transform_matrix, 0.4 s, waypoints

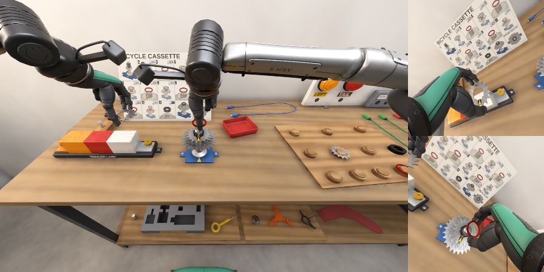R 490 15 1034, 1 -4 -100, 100 9 1, 38, tips 15 19 124, 24 72 125, 6 72 125, -10 42 57, -21 41 52. L 497 240 1057, 1 1 -100, -100 -7 -1, 63, tips 15 -7 124, 24 -84 125, 6 -85 125, -10 -42 56, -22 -42 51. Base. Head 0 33. Camera 158 1 1272, 74 0 -67, 0 -100 0
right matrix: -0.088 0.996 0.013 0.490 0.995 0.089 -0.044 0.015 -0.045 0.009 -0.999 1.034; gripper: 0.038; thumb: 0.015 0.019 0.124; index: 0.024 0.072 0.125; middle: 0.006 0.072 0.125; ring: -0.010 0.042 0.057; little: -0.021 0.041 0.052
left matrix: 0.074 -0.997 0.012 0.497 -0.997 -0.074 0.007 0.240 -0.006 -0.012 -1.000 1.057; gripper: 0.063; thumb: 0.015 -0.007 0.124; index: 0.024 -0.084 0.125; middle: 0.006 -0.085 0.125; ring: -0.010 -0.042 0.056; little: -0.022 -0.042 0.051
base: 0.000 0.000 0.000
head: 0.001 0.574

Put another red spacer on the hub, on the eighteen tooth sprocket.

right matrix: -0.090 0.996 0.015 0.490 0.995 0.090 -0.039 0.016 -0.040 0.011 -0.999 1.026; gripper: 0.023; thumb: 0.015 0.026 0.123; index: 0.024 0.069 0.125; middle: 0.006 0.069 0.125; ring: -0.011 0.042 0.057; little: -0.020 0.040 0.053
left matrix: 0.074 -0.997 0.012 0.497 -0.997 -0.074 0.007 0.239 -0.006 -0.012 -1.000 1.057; gripper: 0.048; thumb: 0.015 -0.016 0.124; index: 0.023 -0.079 0.125; middle: 0.006 -0.081 0.125; little: -0.021 -0.041 0.051
